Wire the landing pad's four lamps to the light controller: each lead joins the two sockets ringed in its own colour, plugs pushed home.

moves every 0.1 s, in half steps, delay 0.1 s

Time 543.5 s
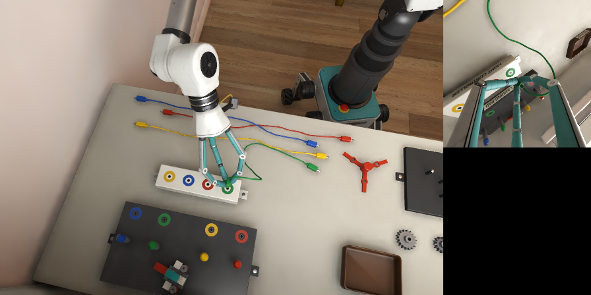C568 R500674299521580444530440426006t500494698i510505699m489505699e500594427

hold
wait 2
R501504502502500499500
R501512502
R501520502
R501520502502500499500
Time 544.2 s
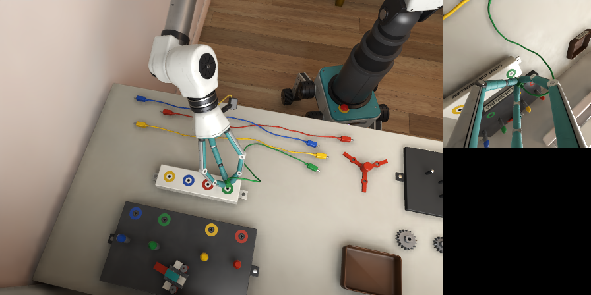C568 R500675300522581445529441425006t500494698i510505699m489505699e500594426

R501518502
R501514502i485497495
R501512502t500502500m514497495
R503512503
R503514503
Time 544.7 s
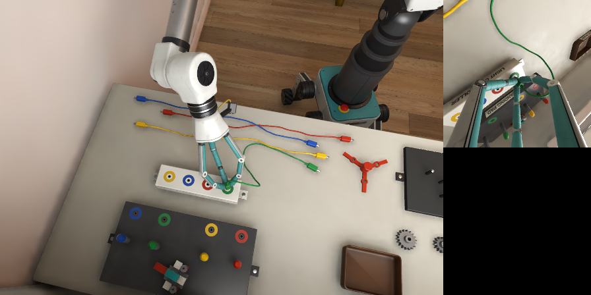C568 R500679299523581446529441425006t500494698i510506699m489505699e500595425

R503514503i487496495
R503512503t500500499i489496496m512497496
Rt500499500i490496497m511497497
Ri489495496
Rt500501500i486494495m514494495
